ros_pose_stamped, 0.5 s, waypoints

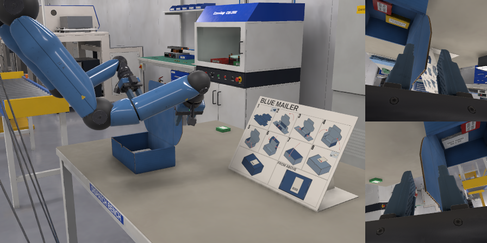R 598 -178 999, 13 69 -71, -97 23 5, 34. L 600 228 1000, 12 -69 -71, 98 21 -4, 34. Base. Camera -67 -1380 1342, 47 85 -24, 87 -49 -1
right_pose: {position: {x: 0.5984, y: -0.1780, z: 0.9995}, orientation: {x: -0.569, y: 0.730, z: 0.252, w: 0.283}}
right_gripper: {position: 0.0341}
left_pose: {position: {x: 0.5996, y: 0.2276, z: 0.9997}, orientation: {x: 0.574, y: 0.726, z: -0.254, w: 0.282}}
left_gripper: {position: 0.0343}
base: {forward: 0.0000, left: 0.0000, turn_left: 0.000}

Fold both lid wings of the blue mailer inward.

right_pose: {position: {x: 0.6008, y: -0.1555, z: 0.9759}, orientation: {x: -0.607, y: 0.698, z: 0.268, w: 0.269}}
right_gripper: {position: 0.0002}
left_pose: {position: {x: 0.6023, y: 0.2055, z: 0.9762}, orientation: {x: 0.616, y: 0.690, z: -0.272, w: 0.265}}
left_gripper: {position: 0.0003}
base: {forward: -0.0001, left: 0.0001, turn_left: 0.000}
